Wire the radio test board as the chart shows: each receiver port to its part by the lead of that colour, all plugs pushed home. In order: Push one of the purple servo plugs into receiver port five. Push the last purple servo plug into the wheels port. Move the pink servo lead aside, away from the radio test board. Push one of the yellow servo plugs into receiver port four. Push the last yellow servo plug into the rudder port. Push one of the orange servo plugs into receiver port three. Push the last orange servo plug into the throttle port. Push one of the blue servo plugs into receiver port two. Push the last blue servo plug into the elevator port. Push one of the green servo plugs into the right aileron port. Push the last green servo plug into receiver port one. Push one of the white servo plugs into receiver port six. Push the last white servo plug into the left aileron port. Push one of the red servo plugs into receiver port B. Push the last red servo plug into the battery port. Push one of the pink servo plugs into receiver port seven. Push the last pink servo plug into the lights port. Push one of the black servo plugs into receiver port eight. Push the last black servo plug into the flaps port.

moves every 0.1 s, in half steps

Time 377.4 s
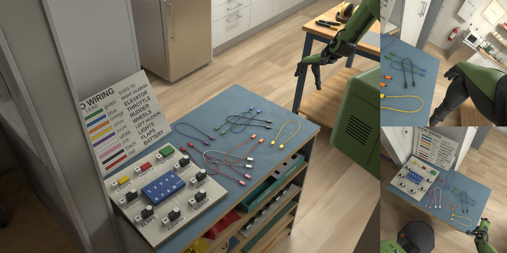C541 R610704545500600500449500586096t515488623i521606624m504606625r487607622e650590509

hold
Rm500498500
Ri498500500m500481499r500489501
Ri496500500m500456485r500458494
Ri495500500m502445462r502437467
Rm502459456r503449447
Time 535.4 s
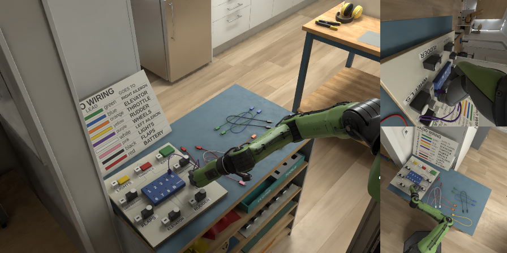C541 R493749463451555567426513434002t516534624i516557624m507545563r489544555e589723494

R500506502485498507500
R501508504485498507500
R500508502491498504500
R500508500496498501500
R500508500
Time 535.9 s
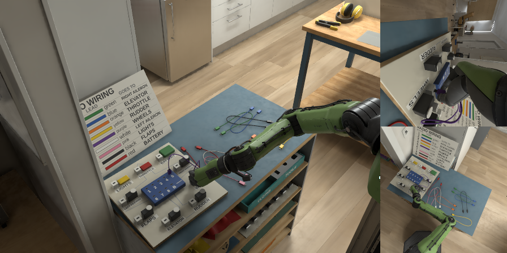C541 R493751463447559561427505432002t516534624i516557624m507545563r489544555e591719499

hold
hold
hold
hold
hold
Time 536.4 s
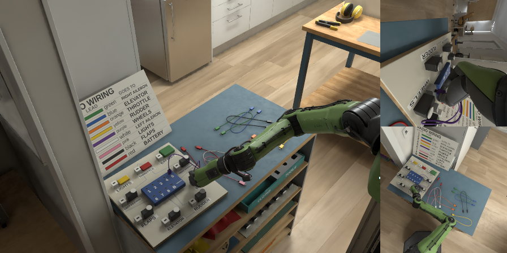C541 R493751463447559561427505432002t516534624i516557624m507545563r489544555e591719499

R500504500
hold
Rt502515495i502486495
Rt503518494i503483494
Rt503521492i503481491
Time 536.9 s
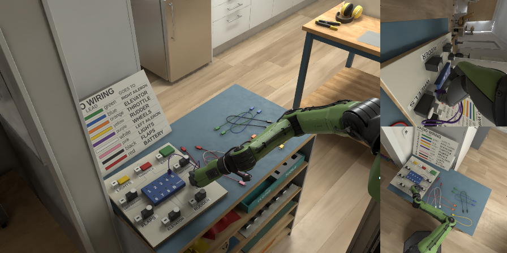C541 R493751463447559561427505432002t515534624i516557625m507545563r489544555e591719498

R500502500t504523491i504478490
Rt505527488i506474486
R500506500t505529487i506473486
R500510500498500498500
R500514502
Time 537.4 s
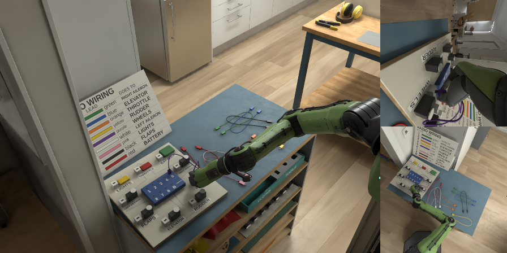C541 R493752463447559560427504432000t513535624i516556624m507545563r489544555e591720498

R501516504
R501518506
R501520506499500496500t510527488
hold
Rt514527488
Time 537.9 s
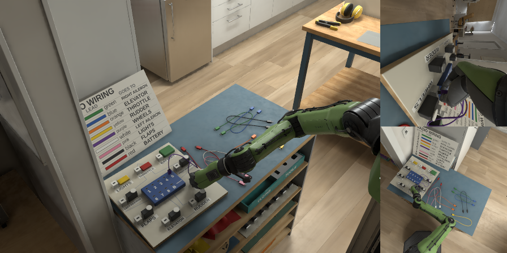C541 R493754463447560560427505432000t509536623i516556624m507545563r489544555e592720498

hold
hold
R500496502502500500500
R500490500t514528488i505474487
R498490500
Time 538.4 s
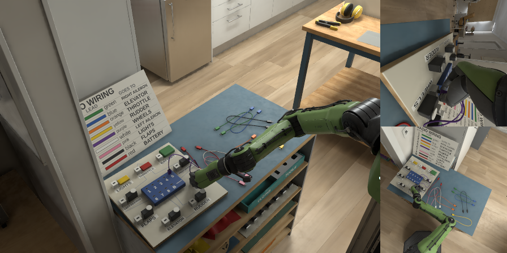C541 R494753463447560561427505432001t514535624i516556625m507545563r489544555e592720498

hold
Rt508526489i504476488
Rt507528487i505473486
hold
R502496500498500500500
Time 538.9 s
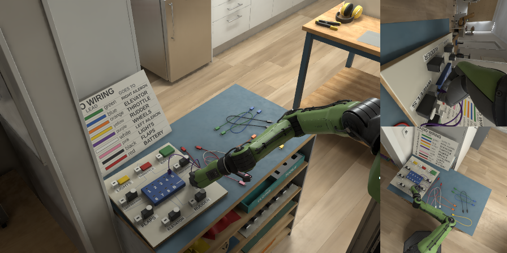C541 R493752463447559561427505432001t516535624i516557625m507545563r489544555e591720498

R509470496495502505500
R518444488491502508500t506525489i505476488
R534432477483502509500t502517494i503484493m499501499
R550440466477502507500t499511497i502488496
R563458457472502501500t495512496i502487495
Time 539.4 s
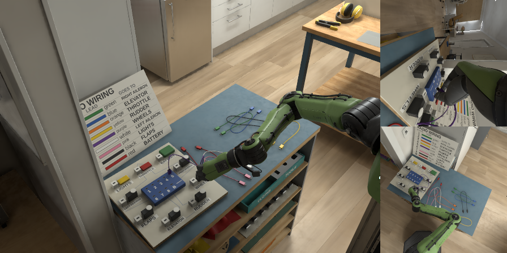C541 R501739457445564553426492433002t522535624i516557625m506546562r489544555e589706507

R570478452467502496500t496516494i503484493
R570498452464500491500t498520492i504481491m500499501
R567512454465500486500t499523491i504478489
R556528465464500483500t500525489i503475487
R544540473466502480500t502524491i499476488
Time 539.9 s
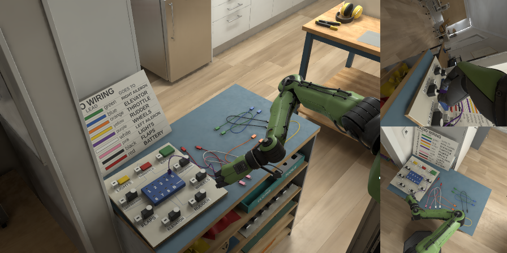C541 R516741446451581533425480438001t516535624i519556625m506545563r489544555e587692513

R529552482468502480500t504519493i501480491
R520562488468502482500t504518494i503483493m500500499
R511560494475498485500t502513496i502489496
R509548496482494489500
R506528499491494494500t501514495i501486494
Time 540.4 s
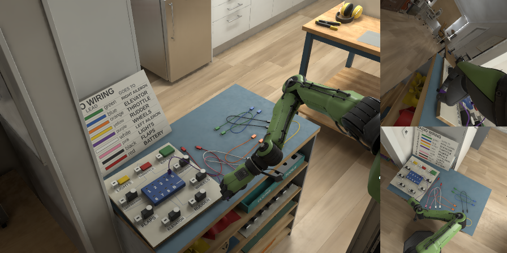C541 R522756442464593510422476442002t518534624i517557625m506545562r489544555e592693514

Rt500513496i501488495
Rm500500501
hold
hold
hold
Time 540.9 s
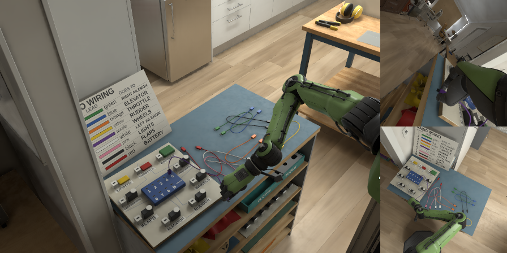C541 R522756442464593509422476442002t518534624i516557624m506545563r489544555e592693514

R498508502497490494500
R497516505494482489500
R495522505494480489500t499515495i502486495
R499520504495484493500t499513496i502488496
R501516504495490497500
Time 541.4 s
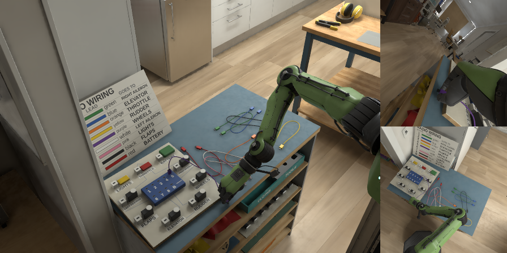C541 R522761443470595501429478433002t517534624i516557625m506545563r489544555e586684515

R503512504i502487495
hold
R500504500t502514495i503485494
Rt502516494i503482492
Rt503520493i504479491
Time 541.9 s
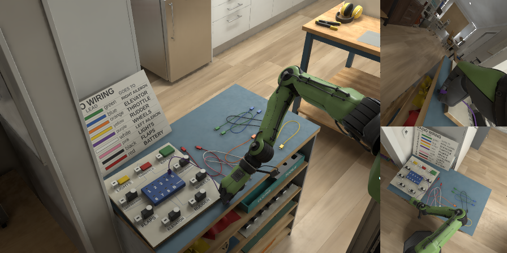C541 R522762443470595500430478432001t515535624i516557625m506545563r489544555e586684515

R498500500t504522491i505477489
hold
hold
hold
R500500500500500500500
hold
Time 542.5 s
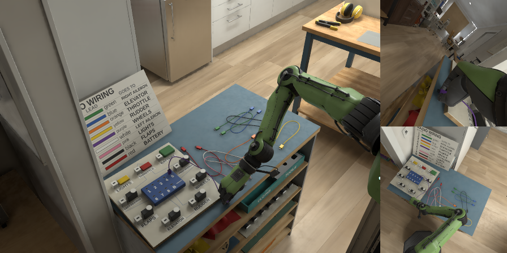C541 R522762443470595500430478432001t516535624i516557625m506545563r489544555e586684515

hold
hold
Rt502521492i504478490
Rt501510497i502489496
Rt500499500i500501500
Rt500498500i499501500
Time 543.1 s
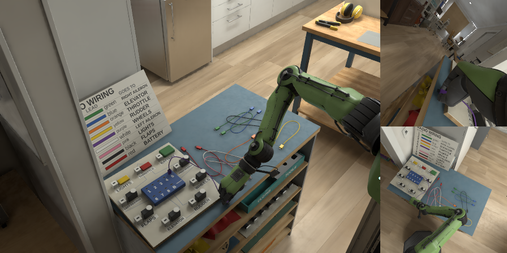C541 R522761443470595500430478432003t516534624i516559625m506545563r489544555e586684515

Rt500497500i499502500
Rt500496500i499503500
hold
Rt501496500
hold
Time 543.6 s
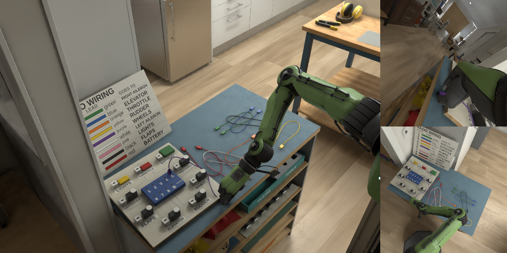C541 R522761443470595500430478432007t516531623i515562625m506545563r489544555e586684515

R500496500502500500500t501496501
R500488498506502499500
R501476496510506500500t500498501m500499502r500499502
R501462496514510499500t499501500i500501500m500501504r501498506
R503460493515512503500t499501500i500502500m500499504r501497506
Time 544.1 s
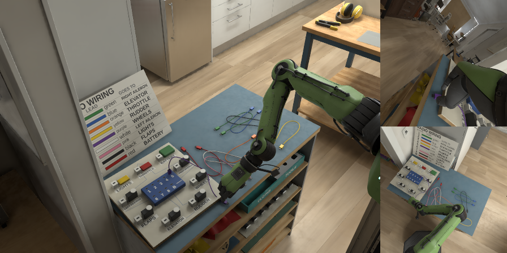C541 R522756443471595509426484434011t516528624i515563625m506545565r490542559e580677513

R505466493510508508500m500498505r501498507
R503478495504506509500m500499506r500499505
Rm500500505
R502498500m500501504r500500502
hold
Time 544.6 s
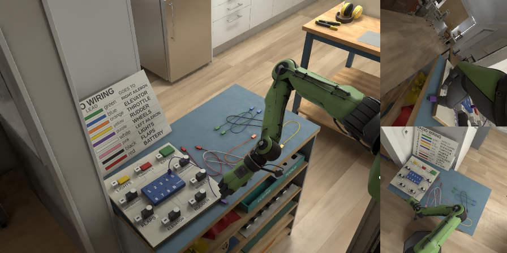C541 R523752442467593513425482437010t515529624i515564625m506543573r490540565e580677513

Rm500500502
Rt499499501i499503501
R500500500t499489502i499514502
Rt499475502i499526502
Rt500465499i499531499
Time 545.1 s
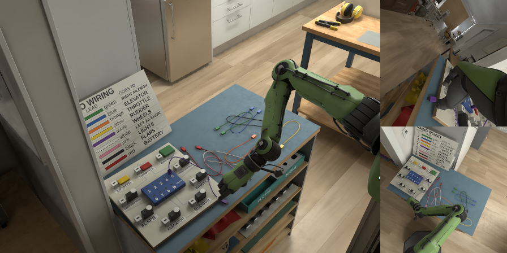C541 R523752442467593513425482437037t514512627i514585628m506543574r490540566e580677513

Rt501470497i501527496
hold
hold
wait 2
Rt500499500
hold
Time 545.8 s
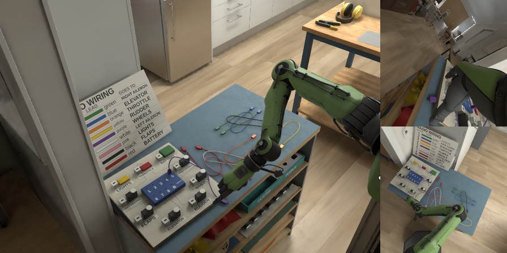C541 R523752442467593513425482437071t515488623i515605624m506543574r490540566e580677513

hold
R495498497506490501500t500502501i500498501
R492496491513478502500t500510501i500490501
R489500486512470500500t500513501i500488501
R489508484505466495500t500512500i500487497
